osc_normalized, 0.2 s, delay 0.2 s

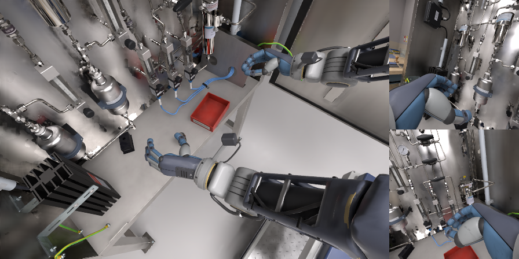R 707 -157 329, 55 71 -44, 80 -60 4, 6, tips 14 34 100, 18 50 103, 3 56 104, -10 60 102. L 734 140 323, 86 -37 -35, -45 -87 -19, 51, tips 13 -8 104, 17 -71 105, 3 -71 105, -10 -72 102. Camera 536 232 743, 34 -33 -88, -75 -66 -4

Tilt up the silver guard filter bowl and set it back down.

[0.067, 0.044, -0.168, -0.110, 0.057, 0.112, 0.33, 0.000, 0.000, 0.000, 0.000, 0.000, 0.000, 0.000, 0.000, 0.000, 0.000, 0.000, 0.000, 0.069, -0.052, -0.147, 0.075, 0.120, -0.173, -0.26, 0.000, 0.000, 0.000, 0.000, 0.000, 0.000, 0.000, 0.000, 0.000, 0.000, 0.000, 0.000]
